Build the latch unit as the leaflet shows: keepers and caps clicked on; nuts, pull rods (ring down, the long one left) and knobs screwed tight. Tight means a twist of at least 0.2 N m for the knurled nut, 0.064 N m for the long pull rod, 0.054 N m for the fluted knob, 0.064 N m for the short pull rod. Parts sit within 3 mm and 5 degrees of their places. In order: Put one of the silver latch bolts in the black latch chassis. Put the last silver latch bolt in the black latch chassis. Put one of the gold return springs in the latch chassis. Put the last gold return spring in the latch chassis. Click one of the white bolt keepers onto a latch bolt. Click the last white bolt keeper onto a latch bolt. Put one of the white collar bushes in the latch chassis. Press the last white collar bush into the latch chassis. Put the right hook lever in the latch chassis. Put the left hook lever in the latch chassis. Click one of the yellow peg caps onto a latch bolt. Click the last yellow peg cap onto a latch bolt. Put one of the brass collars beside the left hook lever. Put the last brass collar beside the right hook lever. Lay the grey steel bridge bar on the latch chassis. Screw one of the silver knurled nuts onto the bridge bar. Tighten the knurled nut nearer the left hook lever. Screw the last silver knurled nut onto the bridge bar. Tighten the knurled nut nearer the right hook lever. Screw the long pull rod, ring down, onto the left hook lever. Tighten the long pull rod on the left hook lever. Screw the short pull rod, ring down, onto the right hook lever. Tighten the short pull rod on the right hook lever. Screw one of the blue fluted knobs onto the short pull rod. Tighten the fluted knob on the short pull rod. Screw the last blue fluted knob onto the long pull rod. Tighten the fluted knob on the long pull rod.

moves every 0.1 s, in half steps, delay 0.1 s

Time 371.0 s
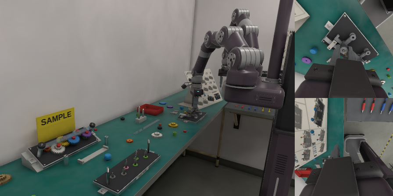C514 R642569639500600501594500466031e644448609 L581596593500600499493499400025e588487548

L502500499502618499500
L502500499502616499500
L502500499502614499500
L502500499502578499500
L502500499502530499500
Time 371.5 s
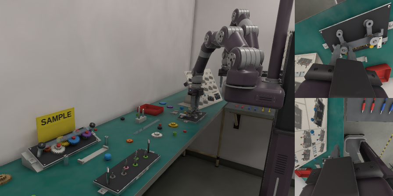C514 R642569639500600501594500466031e644448609 L581596593500600499409500458025e588487548

hold
hold
L502500499500500500515
L502500499500500500510
hold
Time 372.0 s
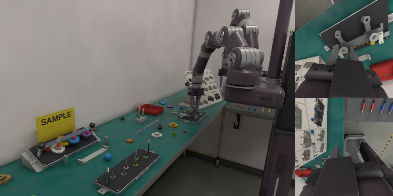C514 R642569639500600501594500466031e644448609 L581596594500600499407500465040e588487548

L501496497
hold
hold
L501498497502480499500
L501498497500436500500
